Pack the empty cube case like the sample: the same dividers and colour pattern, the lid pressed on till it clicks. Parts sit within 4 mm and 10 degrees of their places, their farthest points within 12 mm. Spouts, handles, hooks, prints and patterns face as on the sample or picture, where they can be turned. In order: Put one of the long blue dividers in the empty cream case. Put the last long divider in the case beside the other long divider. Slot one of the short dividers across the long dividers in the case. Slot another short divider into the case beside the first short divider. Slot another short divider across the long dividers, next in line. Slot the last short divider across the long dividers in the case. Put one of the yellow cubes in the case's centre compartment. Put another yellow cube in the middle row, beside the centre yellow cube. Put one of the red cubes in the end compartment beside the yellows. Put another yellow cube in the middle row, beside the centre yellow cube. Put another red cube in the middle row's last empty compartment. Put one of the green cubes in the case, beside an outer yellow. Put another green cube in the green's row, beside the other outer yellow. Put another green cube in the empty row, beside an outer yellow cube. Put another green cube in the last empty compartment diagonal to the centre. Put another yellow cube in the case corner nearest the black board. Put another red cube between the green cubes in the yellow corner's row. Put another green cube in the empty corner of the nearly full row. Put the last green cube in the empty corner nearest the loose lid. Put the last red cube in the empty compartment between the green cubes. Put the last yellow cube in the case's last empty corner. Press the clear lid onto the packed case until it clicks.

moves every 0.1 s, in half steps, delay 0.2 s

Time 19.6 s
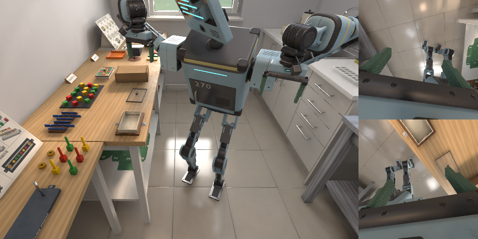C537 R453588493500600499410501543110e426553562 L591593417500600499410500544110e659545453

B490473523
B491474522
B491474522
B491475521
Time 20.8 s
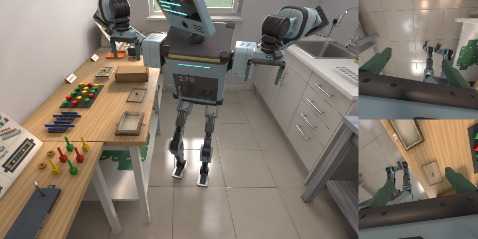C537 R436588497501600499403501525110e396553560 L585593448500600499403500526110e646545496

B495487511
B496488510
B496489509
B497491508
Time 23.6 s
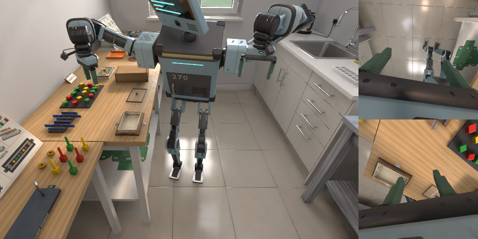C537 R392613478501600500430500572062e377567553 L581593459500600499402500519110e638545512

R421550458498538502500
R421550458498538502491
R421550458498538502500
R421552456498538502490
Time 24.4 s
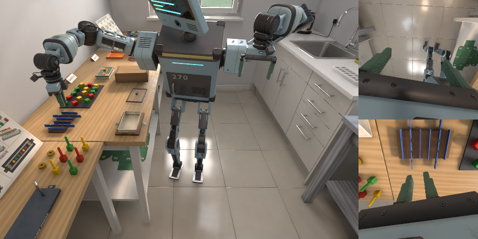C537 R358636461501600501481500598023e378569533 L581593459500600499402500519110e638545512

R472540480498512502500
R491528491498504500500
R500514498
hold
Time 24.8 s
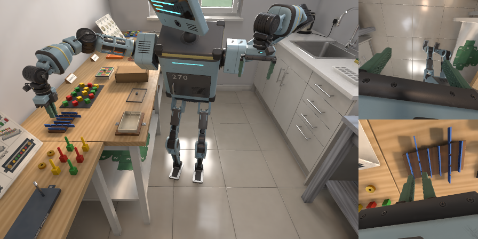C537 R347647455500600501499499600017e380575521 L581593459500600499402500519110e638545512

hold
R500510502
R500524506
R501540510500502502500
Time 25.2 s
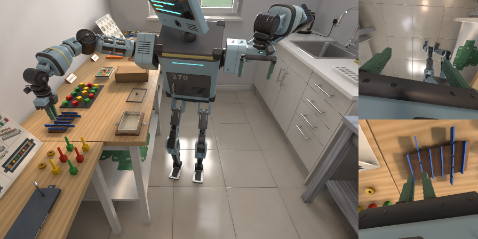C537 R347649454501600500499500600017e380576521 L581593459500600499402500519110e638545512

R503550512
R503542508
R500528502
R500520500
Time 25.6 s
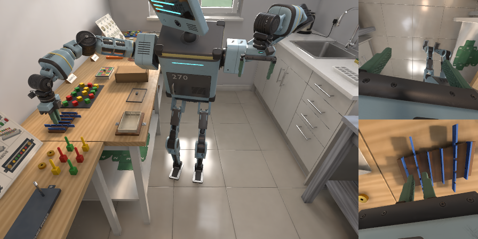C537 R347658457500600500500500600017e379578522 L581593459500600499402500519110e638545512

R500518500500500500497
R500514500
R500510498500500500497
hold
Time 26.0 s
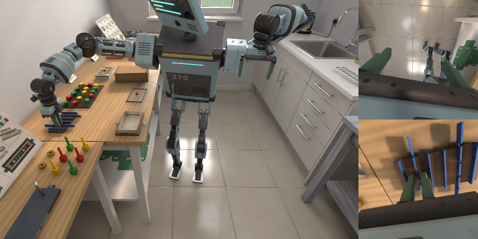C537 R347662457500600500500500600014e378580521 L581593459500600499402500519110e638545512

R500502500500500500497
hold
R500500500500500500497
hold
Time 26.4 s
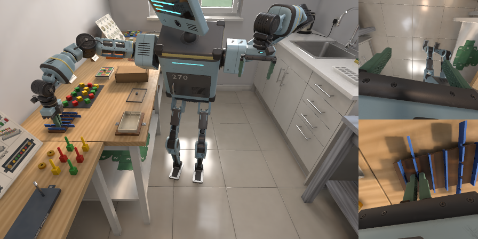C537 R347663457500600500500500600006e378581521 L581593459500600499402500519110e638545512

hold
hold
hold
R500500500500500500506
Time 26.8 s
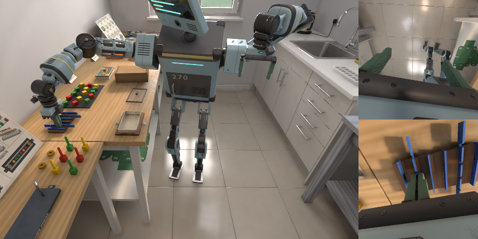C537 R347663456500600500500500600002e378581521 L581593459500600499402500519110e638545512

hold
R500496500
R500488500
R502474502500502500500
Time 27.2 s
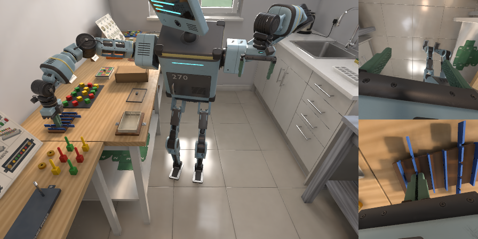C537 R347663456500600500500500600002e378581521 L581593459500600499402500519110e638545512

R508454501500506500500
R518440503500510500500
R542442505498522500500
R561454508498532500500
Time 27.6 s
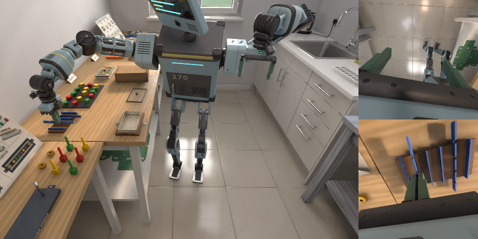C537 R348656457500600500503500600002e379578523 L581593459500600499402500519110e638545512

R569470509498536498500e498474534
R571484507498538498500e500480528
R573494505498538500500
R573498507498538500500
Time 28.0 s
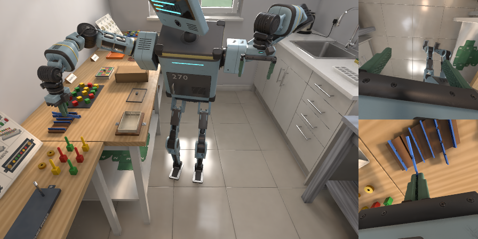C537 R361647458500600498526502596002e379570530 L582593459500600499402500519110e638544512

R571498507496538498500
R571500507496538498500
R573502505498538498500
R573500505498538498500
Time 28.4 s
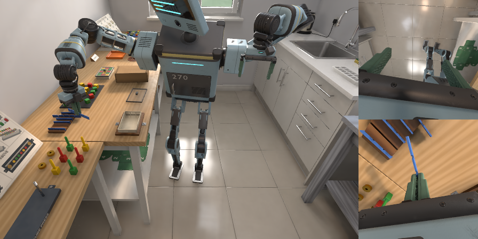C537 R377646460499600496552503585002e380565533 L581593459500600499402500519110e638545511

R573500505498538498500
R573500507498538498500
R573500507496538498500
R573500505496538496500
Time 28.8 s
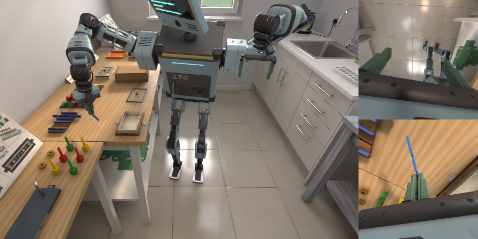C537 R393646461499600496574503567002e383559533 L581593459500600499402500519110e638544512

R573500505498538496500
R573500505498538496500e517484483
R573502507498538498500e505500486
R573504507498538498500e499508484
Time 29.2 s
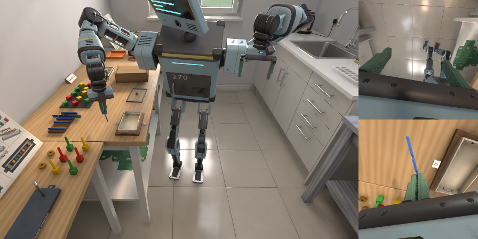C537 R409646463500600494590503543002e388552529 L581593459500600499402500519110e638544512

R573506505496538496500e500510478
R569508505496536496500e502510476
R561512506498532496500e504512472
R548518505498524498500e504516472
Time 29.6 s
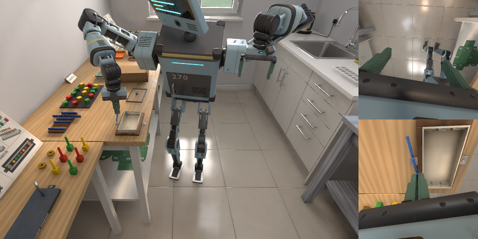C537 R425647464500600492599502516002e389553525 L581593459500600499402500519110e638544512

R528522502498514498500e498518478
R510522501e493520486
R500512500
hold
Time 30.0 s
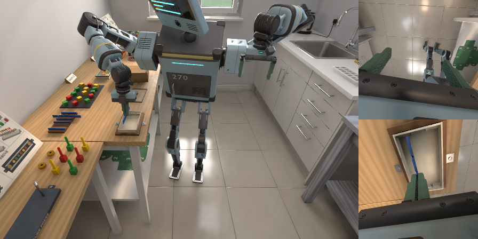C537 R434651465500600491600500501002e390556519 L582593459500600499402500519110e638545511

hold
R500500500
R500506500502502500500
R498514502
R498516502500502500500
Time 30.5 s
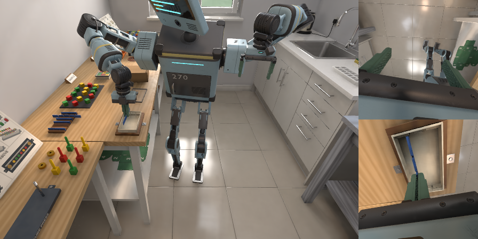C537 R433652466500600491600500501002e389557519 L581593459500600499402500519110e638544512

R500516502
R500514502502500500500
R500510504506500500500
R500510502508500499500e499510490
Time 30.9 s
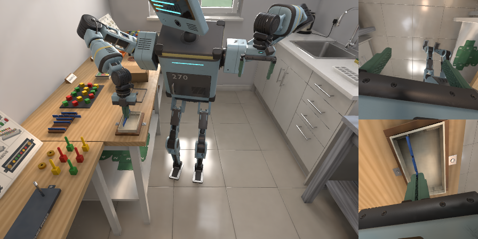C537 R433655466500600492600500499002e390558517 L581593459500600499402500519110e638544511

R500510500508500501500e497520486
R500512500508500499500e495520488
R500512500506500500500e495516490
R500512500e497512492
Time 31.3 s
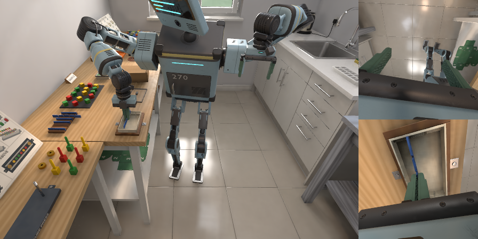C537 R433657466500600497600500499002e389561515 L581593459500600499402500519110e638545511

R500512498502500500500
R500514500
R500516500
R500516500502500500506
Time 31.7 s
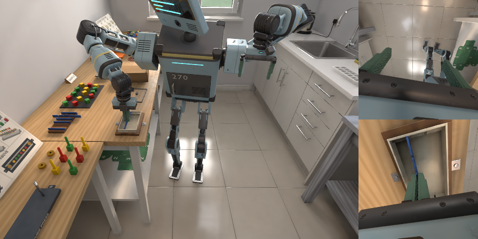C537 R433660466500600500600500499003e389564513 L581593459500600499402500519110e638544512

R498514500
hold
hold
hold
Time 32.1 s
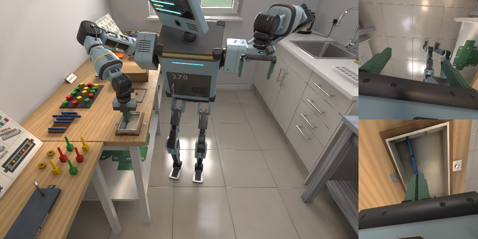C537 R433661466500600500600500499002e389564512 L582593460500600499402500519110e638544512

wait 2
R498502500
R498494500
R500492500
R500496500
R500504500504500502500
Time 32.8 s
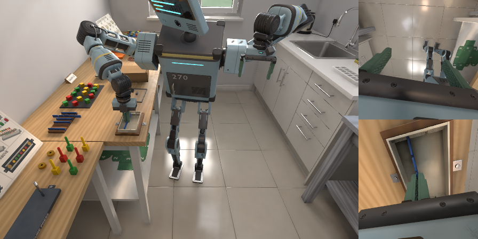C537 R433661466500600500600500499002e389564513 L581593459500600499402500519110e638545511

R500508500508500499500
R502508498510500499500e501514486
R500508500510500499500e499516488
R500508500508500499500e497518490
